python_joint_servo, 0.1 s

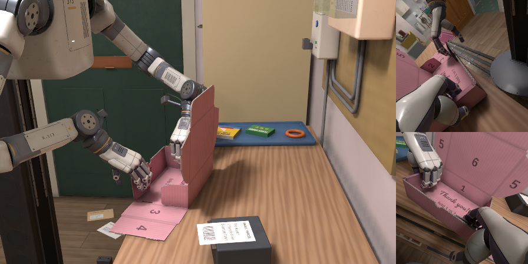R joints -16 36 -55 129 -23 -64 76, 261 -67 815, 0 26 -97, 100 -3 -1, 60, tips 15 10 125, 21 86 125, 4 84 125, -12 84 122, -28 86 109. L joints 31 42 -64 101 76 -63 -64, 378 117 805, 3 6 -100, 29 96 7, 3, tips 17 -37 124, 21 -55 124, 5 -55 123, -12 -54 120, -27 -56 109. Torso joints 795. Base. Camera 564 -1086 1331, -10 94 -34, 99 10 -2
right.servo_j([-0.272, 0.625, -0.953, 2.247, -0.402, -1.113, 1.322])
right.gripper.move(0.060)
right.move_thumb(0.015, 0.010, 0.125)
right.move_index(0.021, 0.086, 0.125)
right.move_middle(0.004, 0.084, 0.125)
right.move_ring(-0.012, 0.084, 0.122)
right.move_little(-0.028, 0.086, 0.109)
left.servo_j([0.536, 0.731, -1.109, 1.760, 1.319, -1.098, -1.119])
left.gripper.move(0.003)
left.move_thumb(0.017, -0.037, 0.124)
left.move_index(0.021, -0.055, 0.124)
left.move_middle(0.005, -0.055, 0.123)
left.move_ring(-0.012, -0.054, 0.120)
left.move_little(-0.027, -0.056, 0.109)
torso.move(0.795)
base.move(0.000, 0.000, 0.000)

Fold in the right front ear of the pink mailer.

right.servo_j([-0.278, 0.614, -0.961, 2.245, -0.417, -1.117, 1.322])
right.move_index(0.021, 0.085, 0.125)
right.move_middle(0.004, 0.085, 0.125)
right.move_ring(-0.012, 0.085, 0.122)
left.servo_j([0.530, 0.728, -1.111, 1.747, 1.322, -1.092, -1.131])
left.gripper.move(0.000)
left.move_thumb(0.019, -0.067, 0.110)
left.move_index(0.019, -0.034, 0.112)
left.move_middle(0.005, -0.048, 0.119)
left.move_ring(-0.011, -0.050, 0.118)
